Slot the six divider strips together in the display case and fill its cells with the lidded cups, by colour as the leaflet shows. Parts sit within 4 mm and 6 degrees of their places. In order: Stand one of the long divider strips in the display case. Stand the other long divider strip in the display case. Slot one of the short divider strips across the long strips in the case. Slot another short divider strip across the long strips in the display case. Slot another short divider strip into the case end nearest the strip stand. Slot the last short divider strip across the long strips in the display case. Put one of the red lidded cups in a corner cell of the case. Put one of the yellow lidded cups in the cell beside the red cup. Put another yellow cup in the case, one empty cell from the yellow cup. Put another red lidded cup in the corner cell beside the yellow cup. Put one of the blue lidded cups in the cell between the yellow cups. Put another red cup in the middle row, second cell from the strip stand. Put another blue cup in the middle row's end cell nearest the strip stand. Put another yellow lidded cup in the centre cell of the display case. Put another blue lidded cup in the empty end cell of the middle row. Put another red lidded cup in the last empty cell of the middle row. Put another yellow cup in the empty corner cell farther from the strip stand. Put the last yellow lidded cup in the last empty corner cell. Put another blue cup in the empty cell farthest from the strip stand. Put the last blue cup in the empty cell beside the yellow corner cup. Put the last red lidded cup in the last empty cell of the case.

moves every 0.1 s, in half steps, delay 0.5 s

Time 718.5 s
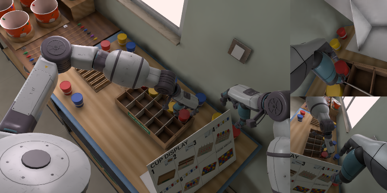C557 R583694361500600500464500593048t522511653i522604655m508555593e600688237 L556768400500600500400500502031t522478653i522407655m509445582e420688420

R519492513 L500502500t499496500i500504500m500500499
R541486527500502500500 L500500500t500499500i500501500m500500499
R567486544500504500500 Lt500501500i500499500m500500501
R583494555500504500500e503486550 L499500502m500500501
R590512560501506498500 Lt500501500i500499500
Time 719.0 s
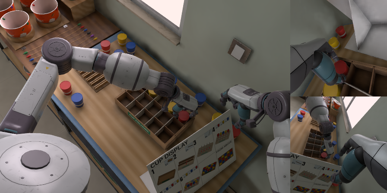C557 R583694361500600500464500593048t522511653i522604655m508555593e600688237 L556771400500600500400500502031t522478653i522408655m509445582e420690421

R584532557501506498500 L500496500t500501500i500499500
R569564545501506498500 L500476500t501503500i500497500e501482498
R554588532501506498500 L505454503500502500500t500506500i500493500m500501503e497470497
R538604522 L523450524500514500500t500509500i500490500m500501507
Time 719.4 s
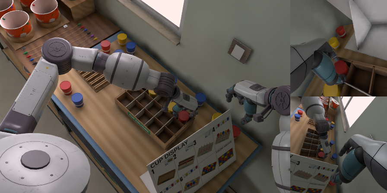C557 R590692365499600500465500594048t522511653i522604655m508555593e600687242 L556771400500600500400500502033t521479653i522407655m509445581e420690421

R527610517502504499500e503530490 L542468546500528500500m500500507
R521614516502506499500e500530484 L557486566500536500500t500503500m500500506
R517616513501506498500e501530482 L562496572500538500500m500500504
R513614507500506500500e500532484 L562500572500540500500m500500503
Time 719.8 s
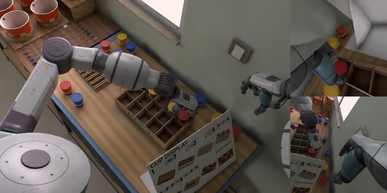C557 R606698376499600499468500595048t522511653i522604655m508555593e601687251 L555769400500600500400500501035t522481653i522405655m509445582e420689420

R507612504502506501500e501532488 L559502567502540501500
R505612503502506501500e501530490 L556504562502536501500
R504614501e501530490 L548512554502532501500
R504604501500504500500 L535516542502524499500
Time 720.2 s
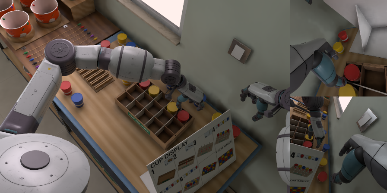C557 R612719380500600500472500596048t522511653i522604655m508555592e602693250 L562762408500600500401500517048t522489653i522395655m509446590e425692419

R502594501500504500500 L520522526502516499500
R499570502 L509512513
R498550499502502499500 L501506502502502501500
R498528499
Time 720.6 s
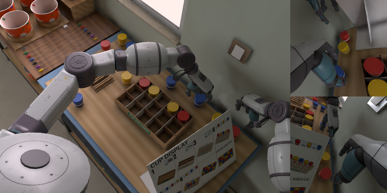C557 R614743381500600499476500597048t522511653i522604655m508555592e602699248 L574762421500600499410500543048t521489653i522395655m509446592e443703412

R500510500500502500500 L499500502
hold
hold
hold
